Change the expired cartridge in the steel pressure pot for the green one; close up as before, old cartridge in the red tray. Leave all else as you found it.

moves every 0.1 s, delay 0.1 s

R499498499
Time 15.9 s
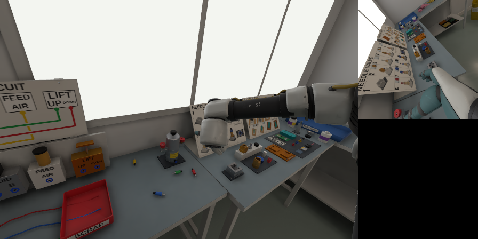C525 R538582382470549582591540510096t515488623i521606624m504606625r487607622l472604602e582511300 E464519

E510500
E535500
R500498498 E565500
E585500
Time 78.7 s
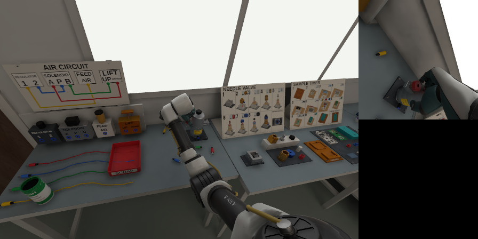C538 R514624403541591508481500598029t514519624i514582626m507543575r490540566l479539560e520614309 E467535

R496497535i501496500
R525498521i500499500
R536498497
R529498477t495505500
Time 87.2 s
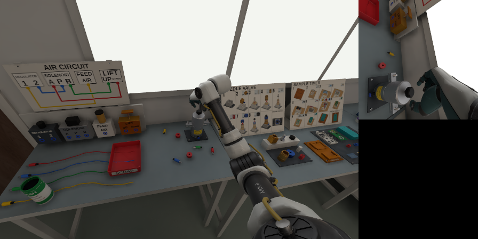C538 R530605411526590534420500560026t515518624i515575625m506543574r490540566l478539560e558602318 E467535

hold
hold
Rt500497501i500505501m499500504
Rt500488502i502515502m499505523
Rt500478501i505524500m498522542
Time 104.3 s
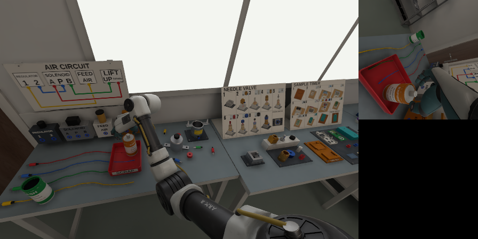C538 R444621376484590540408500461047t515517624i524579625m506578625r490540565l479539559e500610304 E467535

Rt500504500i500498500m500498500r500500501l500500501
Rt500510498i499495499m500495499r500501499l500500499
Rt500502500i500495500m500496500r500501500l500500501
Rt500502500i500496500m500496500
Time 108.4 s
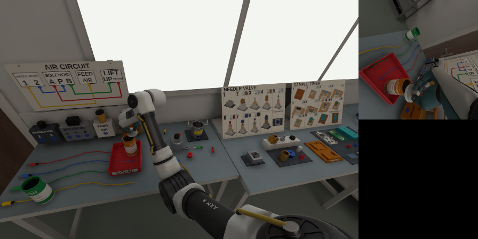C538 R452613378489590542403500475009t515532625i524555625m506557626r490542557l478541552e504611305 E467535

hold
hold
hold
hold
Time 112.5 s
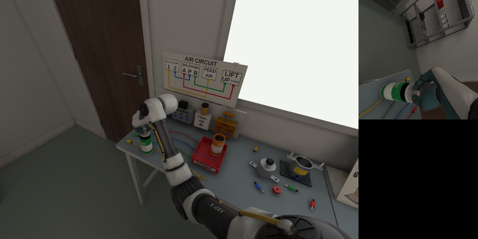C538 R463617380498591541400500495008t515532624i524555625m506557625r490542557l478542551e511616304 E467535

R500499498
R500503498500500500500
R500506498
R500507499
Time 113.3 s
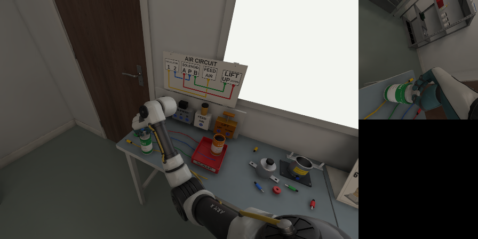C538 R463622380498592539400500495008t515532624i524555625m506557625r490542557l478542551e512617302 E467535

hold
hold
Rt500506499i499498500m500495498
Rt500502500i500499500m500498500
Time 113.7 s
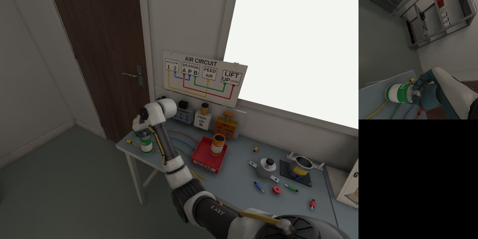C538 R463623380498592539400500495008t515532624i524555625m506557625r490542557l478542551e512618302 E467535

Rt500499500i500501500m500501500
Rt500497500i500504500m500503500
Rt500495500i500506500m500505500
Rt500492500i500512500m500510500r500500502l500498503
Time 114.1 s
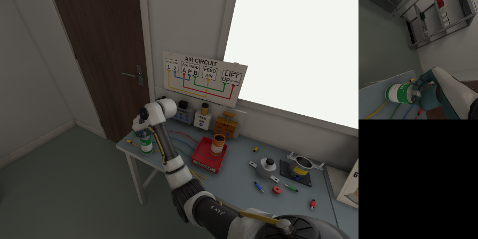C538 R463623380498592539400500495013t515530624i524557625m506559626r490542557l478542551e512618302 E467535

Rt500497500i500509500m500508500r500498506l500499503
Rl500499504
Rm501501500r500500504
Rt500501500r500501503l501498504
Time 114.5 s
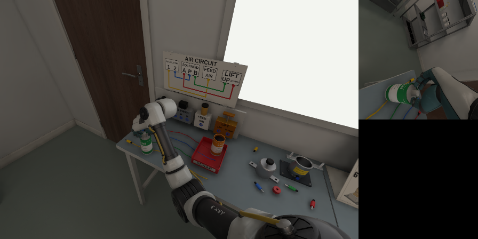C538 R463623380498592539400500495026t515525625i524567625m506567626r490540562l478541555e512618302 E467535

R500498499t500496500i500505500m501505500r500500502
R500495500502500500500t500492500i500508500m500508500r500500502l501499503
R501492501503500501500t500495500i500505500m500505500
R500493500t500486500i500514500m500513500r500500501
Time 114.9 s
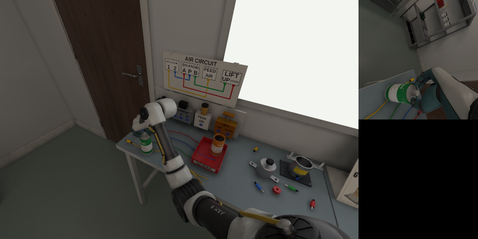C538 R463622380498591540400500495037t515521625i524572626m507573626r490541565l479539559e512618302 E467535

R500496499501500500500t500486500i500514500m500514500r500499501
hold
hold
hold
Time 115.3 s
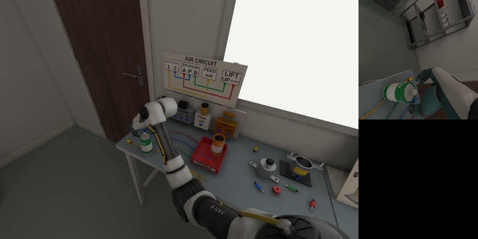C538 R463621380498591542400500495064t515507625i524586626m507587626r490540566l479539559e512618302 E467535

hold
hold
R500509499
R500519499
R500521498
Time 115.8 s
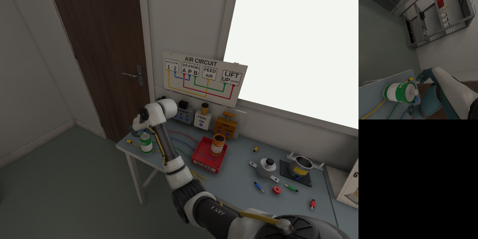C538 R463625380498591542400500495066t515506625i524587626m507587626r490540566l479539559e513619301 E467535

R499514499
R499506499
hold
R500499498
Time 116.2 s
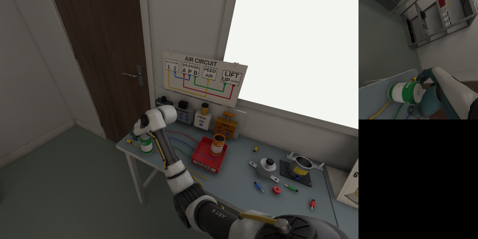C538 R463630380498591542400500495066t515506625i524587626m507587626r490540566l479539559e513620299 E467535

Rt500505500i500495500m500495500
hold
Rt500505500m500495500
Rt500504500i500495500m500495500
Rt500504500i500495500m500495500
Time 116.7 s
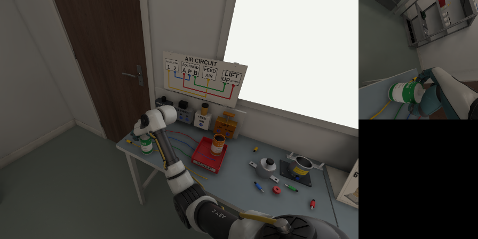C538 R463630380498591542400500495056t515511625i524582626m506582626r490540566l479539559e513620299 E467535

Rt500499500i500495500m500494500
Ri500495500m500494500
Rt500501500i500499500m500499500
Rt500511499i499497499m500497498r500500499l500500499
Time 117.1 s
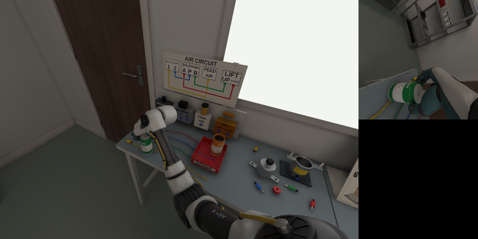C538 R463630380498591542400500495052t515510625i524577626m506577626r490540566l479539559e513620299 E467535

Rt501520498i499494499m500494498r500500497l501500497
R500497499t501524496i499490498m499490497
R500489499t502521497i499489499r500500497
R502480499500501500500t502522496i499487498m500487497r500500497l501500497
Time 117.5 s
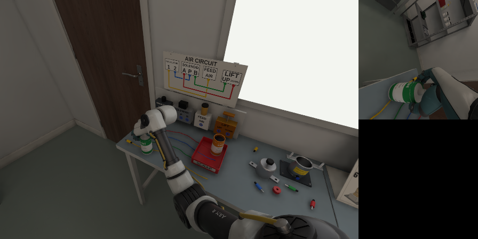C538 R463630380498591541400500495049t515514624i524578625m506578625r490540563l479539557e513620300 E467535

R509469503501503500500t501522496
R518462507501506500500m500488497r500500497
R526458511500509500500r500501497l500500498
R531458514500511500500
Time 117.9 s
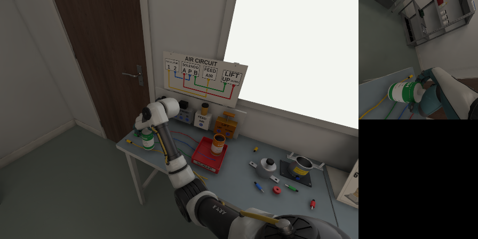C538 R468618383501591542400500501049t516513624i524578625m507577625r490540560l479539554e516616306 E467535

R535461515500512500500
R536462516500513500500t499522496r500501498l500501499
R537464516500512500500
R536467516501511500500
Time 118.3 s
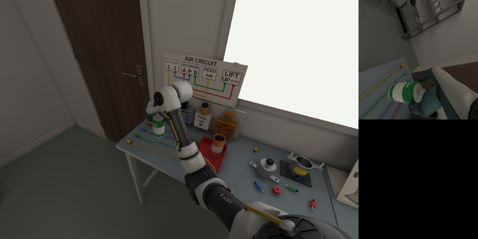C538 R483603389508591541402500518049t516513624i524578625m506577625r490541558l479540552e525610315 E467535

R532476513501508500500
R526484510500506500500r499501499l500501499
R515491505
R505495501
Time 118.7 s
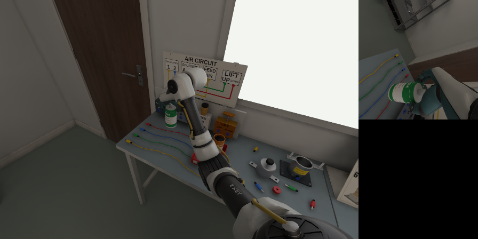C538 R496595395512591540404500529049t515513624i524577625m506577625r490542557l478541551e534605319 E467535

hold
hold
hold
B500500497
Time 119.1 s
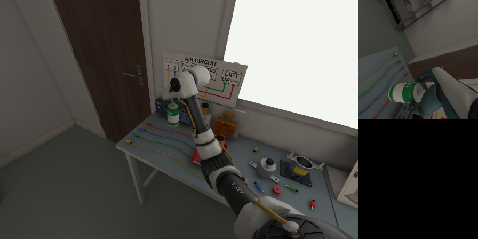C538 R496595395512591540404500529049t515513624i524577625m506577625r490542556l478541551e534605319 E467535

B500500489
B500500477
B500500464
B500500452
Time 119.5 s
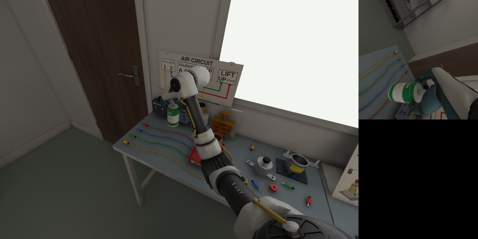C538 R496595395512591540404500529049t515513624i524577625m506577625r490542556l478541551e536605319 E467535

B501500443
B501500436
B500500430
B500500426
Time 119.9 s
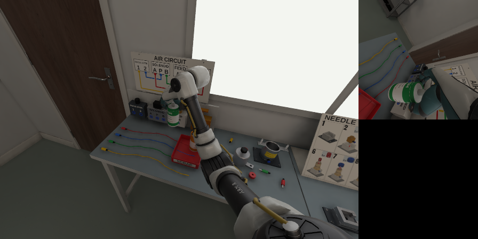C538 R496595395512591540404500529049t515513624i524577625m506577625r490542556l478541551e537605318 E467535

B501501423
B501501423
B500500427
B500500431
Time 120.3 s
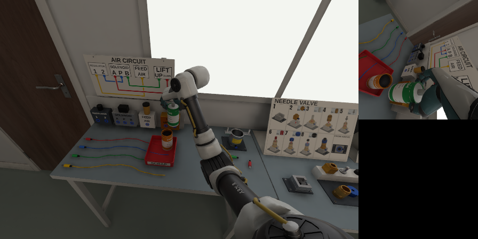C538 R496595395512591540404500529049t515513624i524577625m506577625r490542556l478541551e537605318 E467535

B500500438
B501500446
B501500456
B500500467
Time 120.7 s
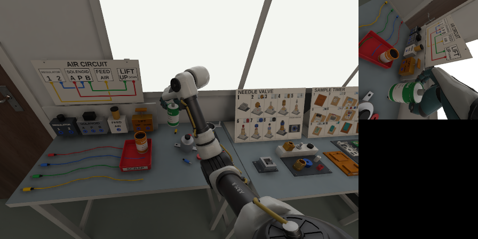C538 R496595395512591540404500529049t515513624i524577625m506577625r490542556l478541551e535605319 E467535

B500500480
B500500491
Rt502523496r500501499l500501500
hold
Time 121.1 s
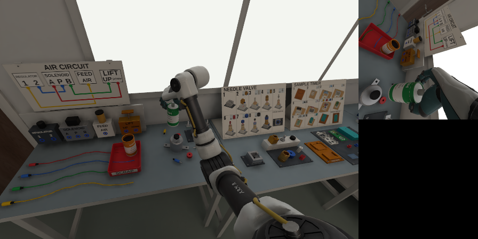C538 R496595395512591540404500529049t515513624i524577625m506577625r490542556l478541551e534605319 E467535

hold
hold
hold
R512496504500503500500
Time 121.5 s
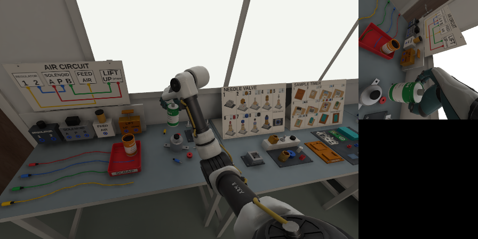C538 R496595395512591540404500529049t516513624i524577625m506577625r490543556l478542551e534605319 E467535

R525496510500506500500
R538497516500509500500
R543498518501512500500t499523496m500489497
R547500520501515500500
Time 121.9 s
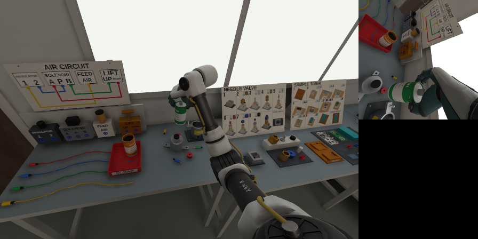C538 R510595402517591538409500541049t516513624i524577625m506577625r490543556l478542551e546602321 E467535

R546504520500515500500
R541510518500513500500
R533515514501511499500
R520517508501507499500
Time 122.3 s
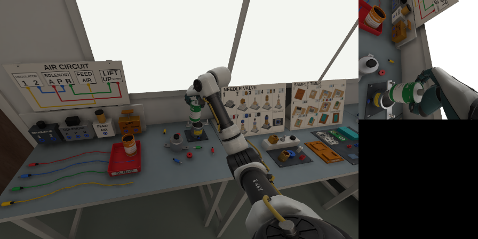C538 R528600409524591534418500557049t515513624i524577625m507577625r490543556l478542551e557600319 E467535

R509516502501504500500
R502508499500502500500
R499501498
hold
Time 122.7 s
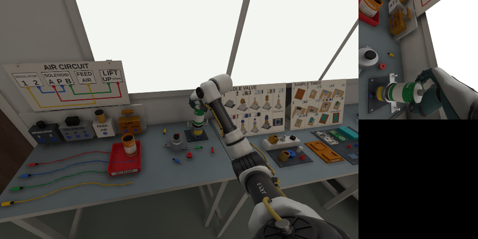C538 R530605410525591533420500561049t515513624i524577625m507577625r490543556l478542551e559602318 E467535

R499497498
hold
hold
hold
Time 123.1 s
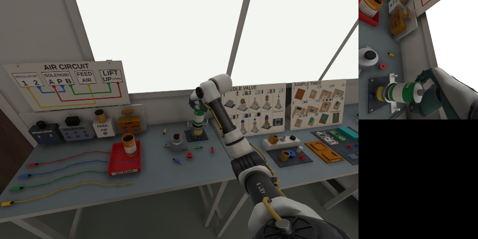C538 R530605410525591533420500560049t515513624i524577625m507577625r490543556l478542551e559602318 E467535

hold
hold
R499499499500500501500
R499501499499500502500t502523496
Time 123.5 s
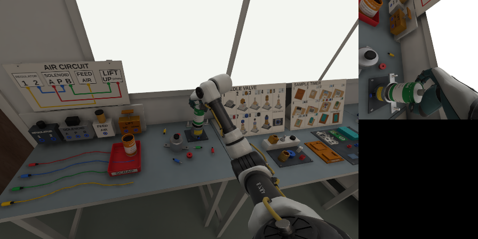C538 R530605410525591533420500560049t515513624i524577625m507577625r490543556l478542551e559602317 E467535

R500503499
R500504499
R500506498
R499507498
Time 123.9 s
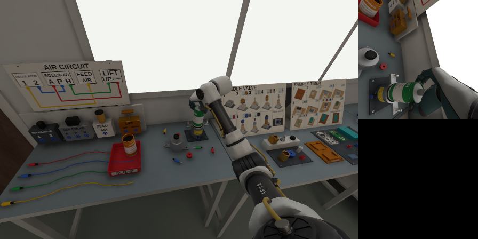C538 R530608411524592532420499561049t516513624i524577625m507577625r490543556l478542551e560602317 E467535

R499511498
R499516498
R499520498
R500521498
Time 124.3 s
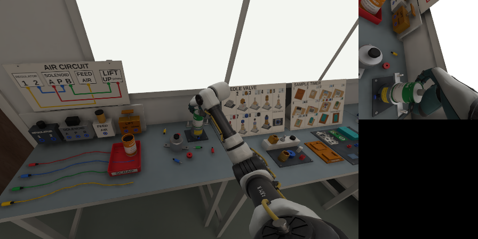C538 R530616411524592532420499560049t516513624i524577625m507577625r490543556l478542551e561605314 E467535

R500521498
R500519499
R499513499
R499507498
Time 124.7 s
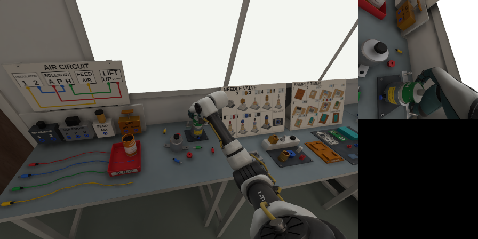C538 R530625411524592532420499561049t516513624i524577625m507577625r490543556l478542551e561608311 E467535

R499502498
hold
hold
R500498499t500512499i499494499m500495499
Rt499500500i500499500m500499500
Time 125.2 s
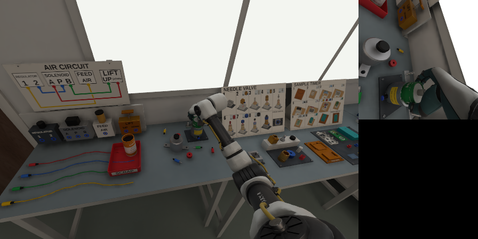C538 R530626411524592532420499560049t516513624i524577625m507577625r490543556l478542551e561609311 E467535

Rt500498500i500502500m500502500
Rt500496500i500504500m500504500
Rt500494500i500508500m500509500r500499502l500499501
Rt500495500r501497503l501498505
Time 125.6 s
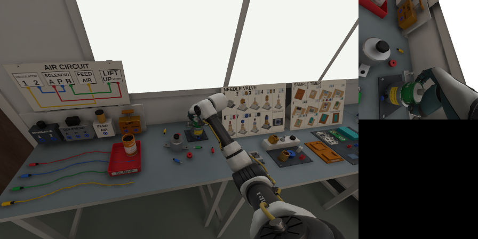C538 R530626411524592532420499560058t515509625i524582625m507582626r490543556l478542551e561609311 E467535

Rt500498500r500498506l500499503
Rt500501500i499501500m500501500r500499504l501498506
R499492498t500495500i499506500m500506500
R499482498r500501504
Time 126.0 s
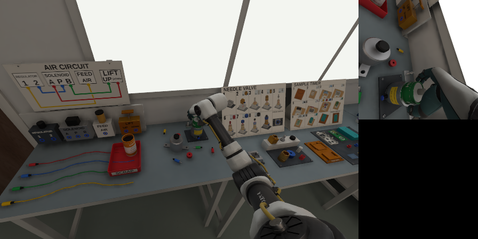C538 R530625411524592532420499560066t515506625i524587626m507587626r490540562l478539557e561609312 E467535

R498472497t500489500i500511500m499511500l501500502
R495469495500501500500t500491500i500509500m499509500r500500502
R486476488500504500500r500500502
R472490477500508500500
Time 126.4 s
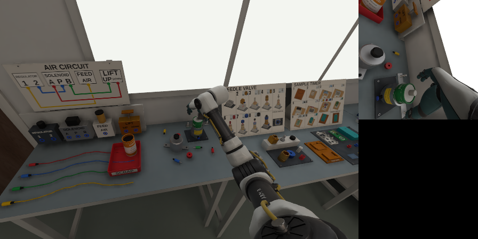C538 R528615409524592532422499562089t515495625i524599626m506599626r490541565l479539559e559607314 E467535

R462503469500511499500r500499501
R460510467500513499500
R461514467500514499500
R462517468500514500500
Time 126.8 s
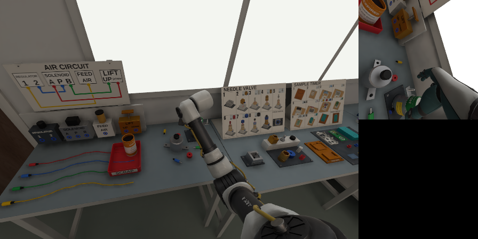C538 R512619396530592527434500575090t515494625i524599626m506599626r490540566l479539559e540619307 E467535

R467517473500512500500
R474517478500509499500
R484513486500505499500
R493506493
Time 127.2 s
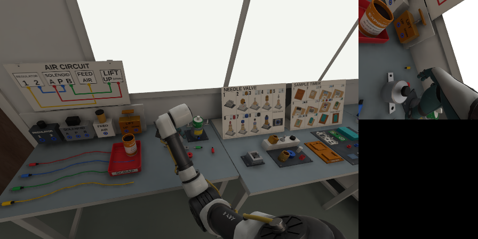C538 R501626387534591523445500583090t515494625i524599626m506599626r490540566l479539559e524625297 E467535

hold
hold
hold
hold
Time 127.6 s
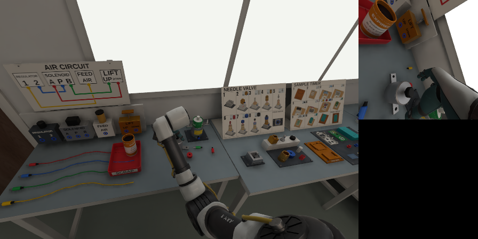C538 R501626387534591522445500583090t515494625i524599626m506599626r490540566l479539559e523625296 E467535

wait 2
R500510499t500504500i500495500m500496500
R500522499
R500528499t500504500m500496500
R500523499t500503500
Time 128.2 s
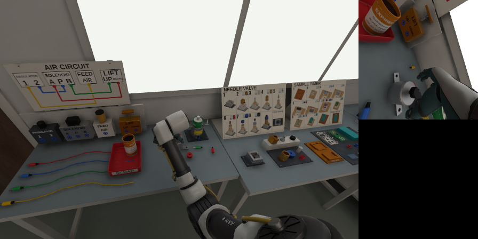C538 R501634387534591522445500583082t516498625i524595626m506596626r490540566l479539559e524627293 E467535

R499518499t500512501i500495501m500494500r500501498l500500499
R499512498t500504500i500498500m500498499r500501500l499500500
R500505498t499498500i500501500m501500500r500500501l500500501
R500501499t499494499
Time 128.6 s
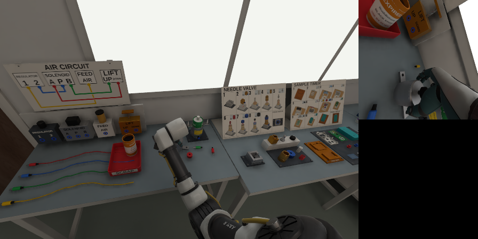C538 R501640387534591522445500583074t515503625i524592626m506593625r490541565l478539559e525628291 E467535

Rm500502500
Rt500502500i500497500m500495500
Rt500504500m500495500
Rm500495500
